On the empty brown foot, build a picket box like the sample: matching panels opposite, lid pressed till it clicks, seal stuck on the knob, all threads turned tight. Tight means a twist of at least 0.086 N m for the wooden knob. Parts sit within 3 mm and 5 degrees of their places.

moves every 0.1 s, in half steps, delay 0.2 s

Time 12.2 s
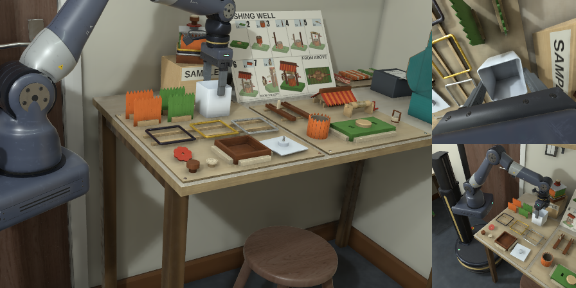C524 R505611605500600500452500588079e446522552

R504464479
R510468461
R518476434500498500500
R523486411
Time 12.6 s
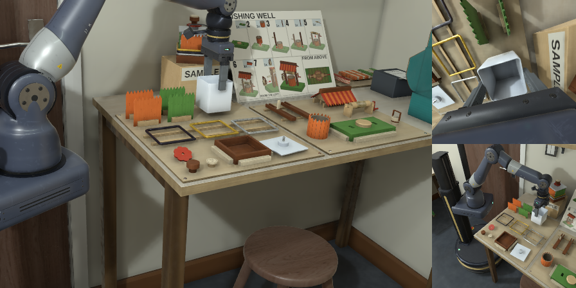C524 R506605601500600500452500588079e445520549

R527490397
R528492392
R528492392
R528492392
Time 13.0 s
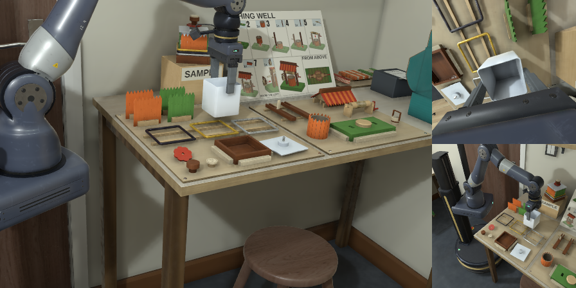C524 R512603580500600501452500587079e444515538

R528494395500498500500
R528496392
R528496395
R527496397
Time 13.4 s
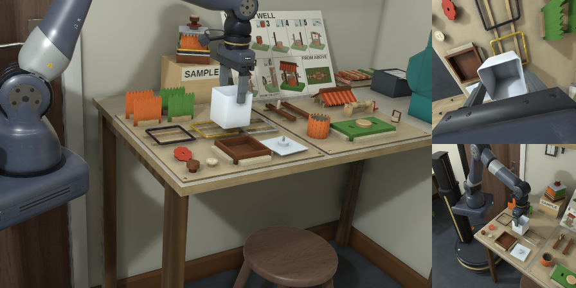C524 R518602557500600501451499587079e445512529

R522498412
R517500428
R512502451
R506502471
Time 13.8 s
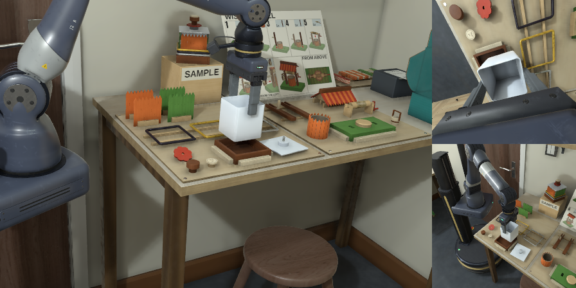C524 R523601538500600501451499587079e446512521

R504500486
hold
R500500500500498500500
R497500501
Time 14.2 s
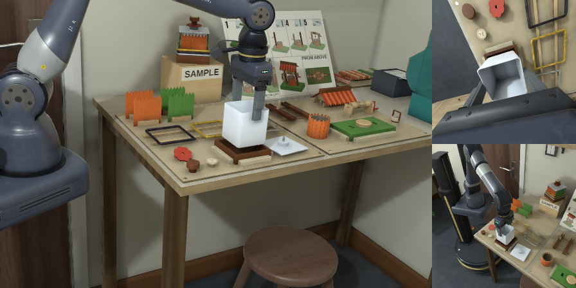C524 R524602534500600500451500587079e447513520

hold
hold
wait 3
R499498502
hold
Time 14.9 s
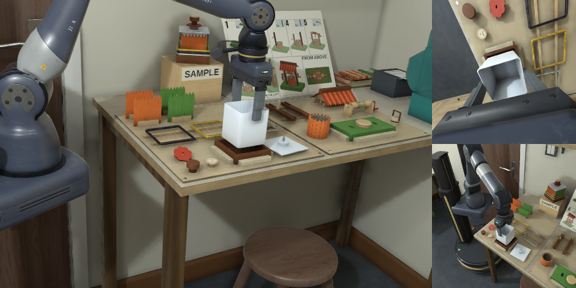C524 R524602534500600500450500587079e447513520

hold
hold
R500510500500502500500
R499522502
R499530502
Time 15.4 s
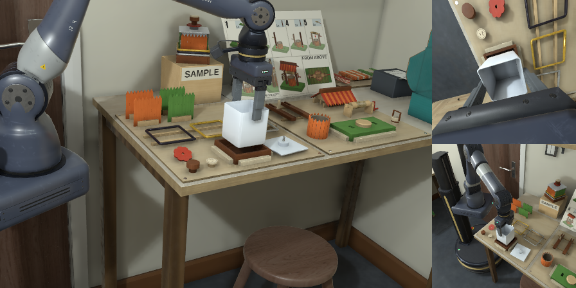C524 R524602534500600500450500587079e447513520

R500532500498500499500
R498526499
R497516501
R498506499
